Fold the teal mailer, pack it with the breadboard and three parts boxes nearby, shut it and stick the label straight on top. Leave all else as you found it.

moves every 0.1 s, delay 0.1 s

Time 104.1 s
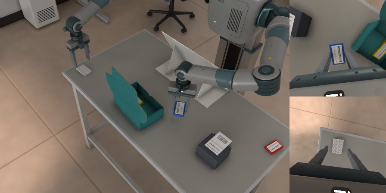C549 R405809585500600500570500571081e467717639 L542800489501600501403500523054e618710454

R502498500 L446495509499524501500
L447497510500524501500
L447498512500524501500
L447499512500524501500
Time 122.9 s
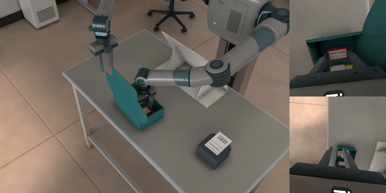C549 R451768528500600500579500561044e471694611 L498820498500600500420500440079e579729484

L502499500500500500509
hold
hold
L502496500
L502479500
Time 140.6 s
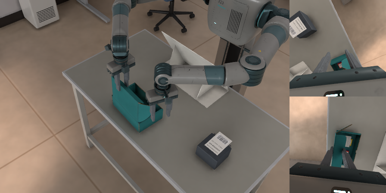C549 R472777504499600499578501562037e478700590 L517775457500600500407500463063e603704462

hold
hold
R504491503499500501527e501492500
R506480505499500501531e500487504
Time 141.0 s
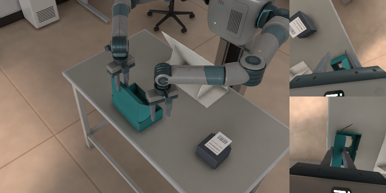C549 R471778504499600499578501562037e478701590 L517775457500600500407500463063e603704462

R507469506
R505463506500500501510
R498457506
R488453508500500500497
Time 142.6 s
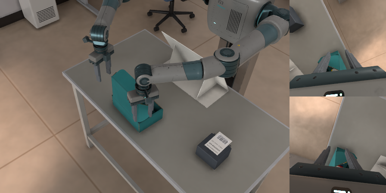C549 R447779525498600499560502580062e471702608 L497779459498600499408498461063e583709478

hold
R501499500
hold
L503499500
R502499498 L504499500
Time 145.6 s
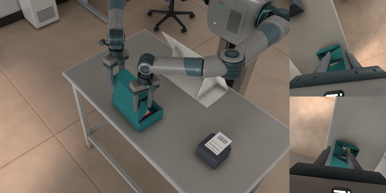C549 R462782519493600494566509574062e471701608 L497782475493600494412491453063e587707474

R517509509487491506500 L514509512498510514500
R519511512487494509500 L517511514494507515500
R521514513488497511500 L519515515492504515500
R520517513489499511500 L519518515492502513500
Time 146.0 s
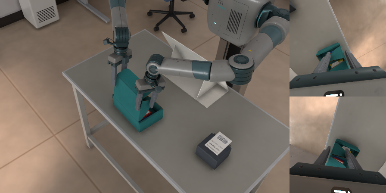C549 R467785522487597480558524578062e468704620 L500785479478597492411476462063e599709464

R519520513491499511500 L519520514493501512500
R518522512492499509500 L518523514494500510500
R518525512 L518526514
R517526511499500501500 L516527513500500501500
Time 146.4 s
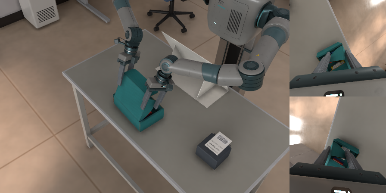C549 R471790526476593471554538575063e467707626 L505790483466593484414462466064e605711461

R512519508 L512520509
R508511504
R504504501501500499500
hold
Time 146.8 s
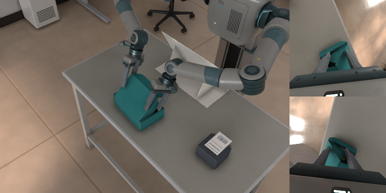C549 R475797529475592469554539575063e467711627 L509797486464592483415461466064e607715459

hold
hold
R503498502505500494500e501493493 L510496492504498494500e498502501
R505495504509500489507 L517492486508495488500e501490499
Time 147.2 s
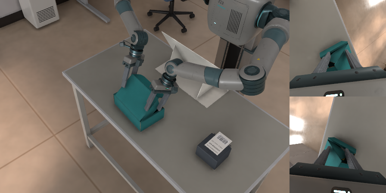C549 R476798529476592470554539575063e467711627 L509797486465592484414461466063e607715459

R506493506512500484500 L517494484511491484500
R507491507513500483508 L511499489512488484500
R507490507513500482500 L505505495511486484500
R507489507513500482507 L502510497510485484500
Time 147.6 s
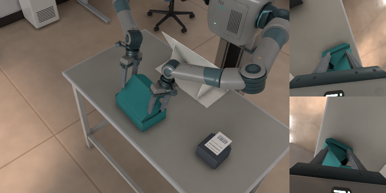C549 R477796530489597481558522578078e468708624 L513796482479597491413477456063e606713460

R507489506514500482500 L500515500508486485500
R508489506514500482508 L498519502507489488500
R509489506513501483500 L497522503504493493500
R510489505512503484507e504501476 L499524503502496497500
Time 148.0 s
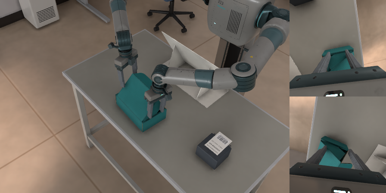C549 R479793533509599496560498580093e468708619 L513801482496600500419497441063e598716465

R512490500509508489500 L500518502
R514492494506514494500
R516495490505518497500
R515497488504519499500
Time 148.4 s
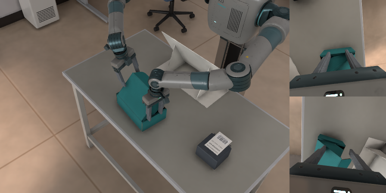C549 R482790533523597505565480574100e469707613 L512805482499600501421500439063e595719467

R510498490502515499500 L501507501
hold
hold
R504500493
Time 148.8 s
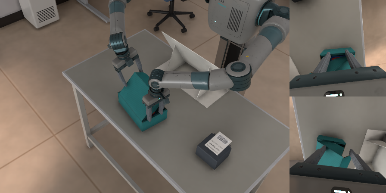C549 R485789532525597505575477562101e470707611 L513805481499600501421500439063e595719467

hold
hold
R503500495500501500500 L500501502
R502500497500499500500 L502496500500501500500
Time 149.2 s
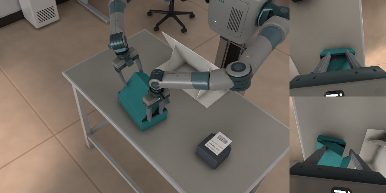C549 R485789532525597505575477562101e470707611 L513805481499600501421500439063e595719467

R501500499500497500500 L506494499500504500500
R500499502499496500500 L510495497499507500500
L510501498499507501500
R501498504 L507508499
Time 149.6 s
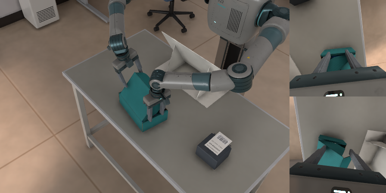C549 R484789531525597506572477566100e470707611 L514805480499600501417500444063e598718466

R504500505499497501500 L504509501
R508503507498494501500
R511505509497492502500
R512505509496492502500
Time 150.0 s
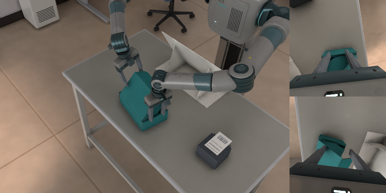C549 R486790533524597505570479569100e470707612 L515805481499600502416500446063e598718465

R510503507497494501500
hold
hold
L502507499
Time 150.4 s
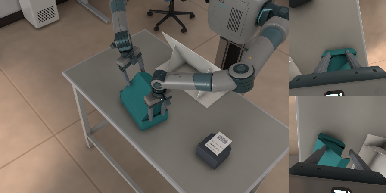C549 R488791535522598503566483573100e469707616 L515805481499600502416500446063e598719465

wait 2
R506501501503502498506
R509502502505504496509
R510502501507507496500
R510502500507509498500
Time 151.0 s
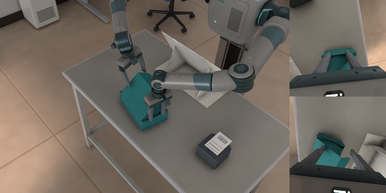C549 R489791535523597505567481572110e469708615 L515805481499600502416500446063e598719465

R510501498507512500500
R510500496507515503500
R510499494508517504500
R510499494508516504500
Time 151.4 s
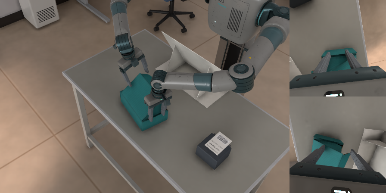C549 R491791535524597508576476561110e470707612 L515805481499600502416500446063e598719465

R508500495506512503500
hold
hold
R503500500
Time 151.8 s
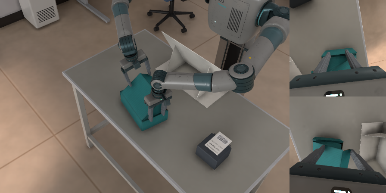C549 R493791533521597512585476547110e471705608 L515805481499600502416500446063e598719465

hold
hold
R501503500497500504500
R499506499494500510489
R497509497492500515500e499491506
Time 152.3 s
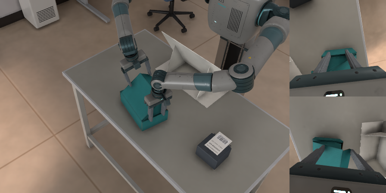C549 R493791533520597511585477547109e471705608 L515805481499600502416500447063e598719465

R495509496492501516477
R494507496493501513500
R495505496494501510492
R495504496495501508500
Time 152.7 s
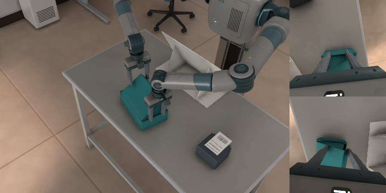C549 R492794532504600502588496548085e470702610 L515805481498600502416500446063e598719465

R496503496496501507500
R497502497
hold
hold
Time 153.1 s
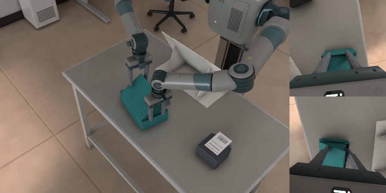C549 R490795531496600497588505547078e470702611 L515805481498600502416500446063e598719466

R500500499500500501492
hold
hold
hold
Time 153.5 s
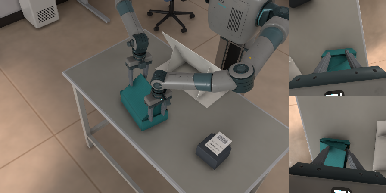C549 R490795531495600497588506547071e470702610 L515805481499600502416500446063e598719466

R501505501498500505500
R502509501495500509497
R504512502494500511496
R505513503494500511500
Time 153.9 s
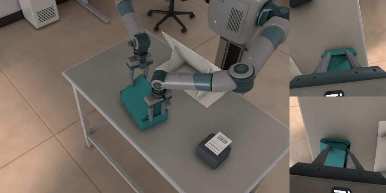C549 R490796531491599495588511547068e470702611 L515805481498600502416500446063e598719466

R507513504496499507503
R509513505499498503511
R511511506503497495500
R512510507507497488512
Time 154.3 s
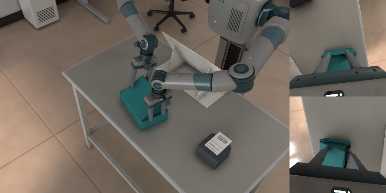C549 R492800532481598489586522547080e470703611 L515805481498600502416500446063e598719466

R512510506508497484500
R509511505508498485500
R507513503506499489500
R505514502504500493500
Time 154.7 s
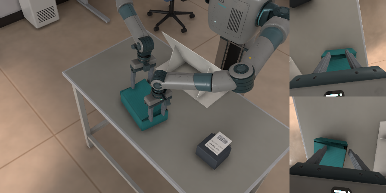C549 R494803534493600496586508550092e470706611 L515805481499600502416500446063e598719465

R504512501
hold
hold
R502502501
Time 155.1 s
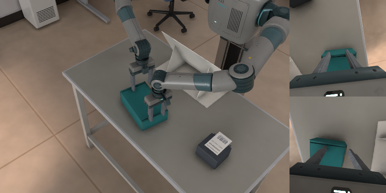C549 R495806534499600499586502550092e470708610 L515805481499600502416500446063e598719465

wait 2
R499484501500500497496 L507490498499499500500
R495468501497500496476e497484515 L515475495498498502500
R484464500491500494500e494487532 L531472490495497505500
R476472500486500492479e493497544 L547477486493497508496
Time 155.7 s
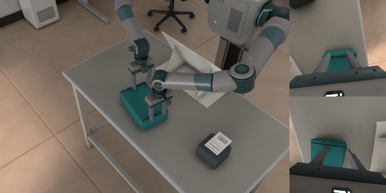C549 R494803534501600498586500550068e470707612 L516804480499600501416500445063e600717464

R470483500482500489500e492510553 L559489483492497509500
R465488499480500488480 L562495481493496509497
R463489498479500488500 L562496481493496509500
R464491499480500489500 L563499481493496509500
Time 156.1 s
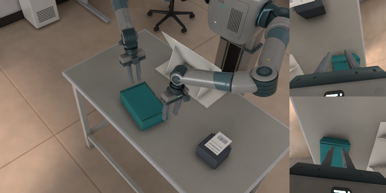C549 R485795534512597481586500551027e467707628 L533797475489599492419486443057e619711454

R474492500485500493500 L564498481492497510500
R486494500 L564498481492497510496
L565498481492496510500
R500498499 L564498481493496510500
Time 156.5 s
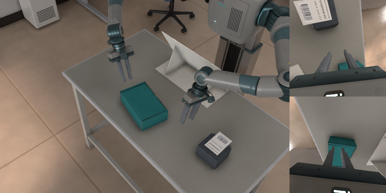C549 R476793534521591464586500551027e467712641 L553797469478596483424472442053e643711447

L564497480492496509500e576506499
L563497481492496509495e579504503
L563497481492496509500
L563496482492496510500
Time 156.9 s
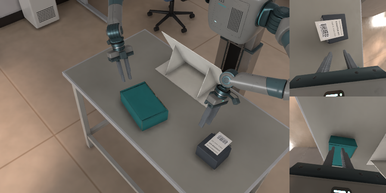C549 R475793533521591463586500551027e467712641 L574797462469591473430459442048e669713446

L564497481492497510500
L561497483492497509500
L544497487494498507500
L524498494497498504497
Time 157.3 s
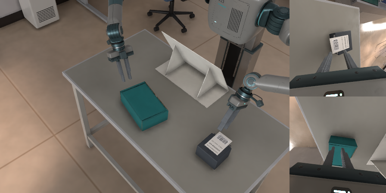C549 R475792533521591463586500551027e467712641 L594796456460584464438446443048e698716452

L508499498499499501497
hold
hold
L501499501
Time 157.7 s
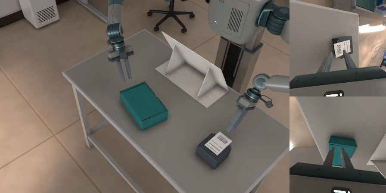C549 R475793533521591463586500551027e467712641 L600796454458582461440443444045e706716456

hold
hold
hold
hold
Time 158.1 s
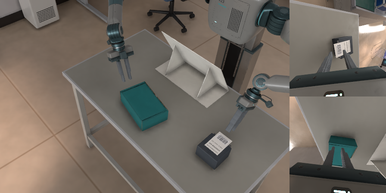C549 R475792533521591463586500551027e467712641 L600795454458582461440443444045e706716456

hold
hold
R500499502 L500499501
L499500501
R499500502
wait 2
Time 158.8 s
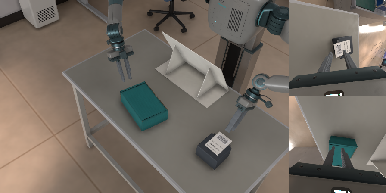C549 R475793533521591463586500551027e467712641 L600796454458582461440443444045e705716456

L501499501
hold
L499501500
R501499501 L492513494
L484526487500501500500e478507491
L481529484
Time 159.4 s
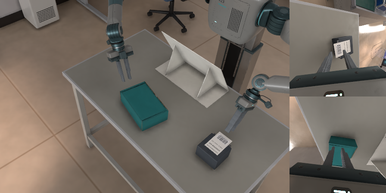C549 R475793533521591463586500551027e467713641 L599797454458582461440443444045e704717455

L482523485
L487508490
L493495495500500501497
L496486497499500501500
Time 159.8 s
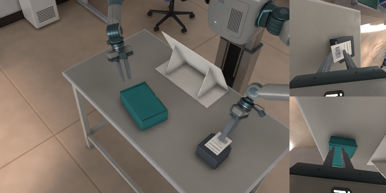C549 R475793533521591463586500551027e467713641 L593805449458582462439443444045e698719453

L498484498499500501497
L500490500500500500497
L502496502500500500497
L503499503500500500497
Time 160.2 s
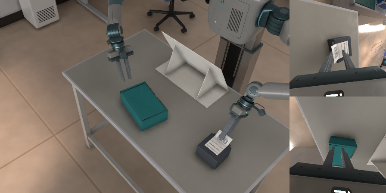C549 R475793533521591463586500551027e467713641 L592801448458582461440443444039e698717453

L502500502500500500497
L501499501500500500497
L501499501500500500497
L501499501500500500497
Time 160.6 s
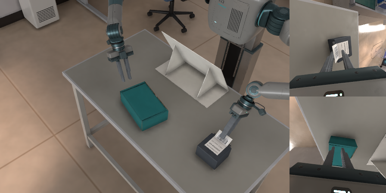C549 R475793533521591463586500551027e467713641 L593801448458582461440443444031e698717453

L501499501500500500497
L501499501500500500497
L500499501499500500497
L500499501499500500497
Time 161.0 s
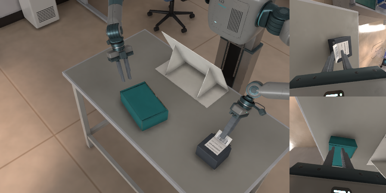C549 R475793533521591463586500551027e467713641 L593801448458582461440443444027e699717453

L500499501500500500497
L501499501500500500497
L501499501500500500497
L501499501500500500497
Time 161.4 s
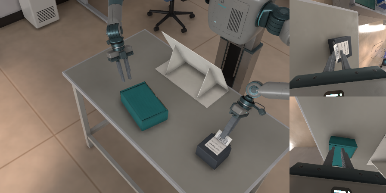C549 R475793533521591463586500551027e467713641 L593801448458582461440443444021e698718453

L500499501500500500497
L500499501500500500497
L500499501500500500497
L501499501500500500497
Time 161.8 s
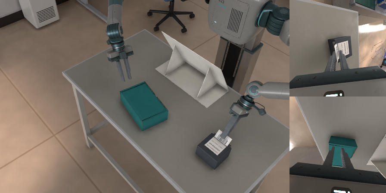C549 R475793533521591463586500551027e467713641 L593801448458582461440443444015e698718453

L501499501500500500497
L501499501500500500497
hold
L500499500500500500497
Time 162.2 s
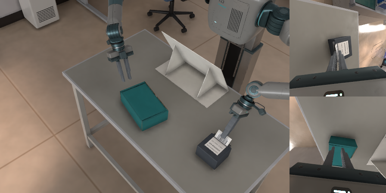C549 R475793533521591463586500551027e467713641 L593801448458582461440443444008e698718453

hold
hold
L500499500
hold
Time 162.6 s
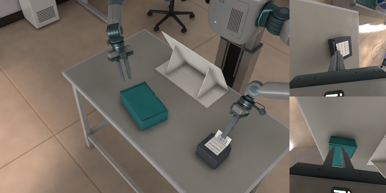C549 R475793533521591463586500551027e467713641 L593801448458582462440443444001e698717453

hold
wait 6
L500499500499500501500
hold
hold
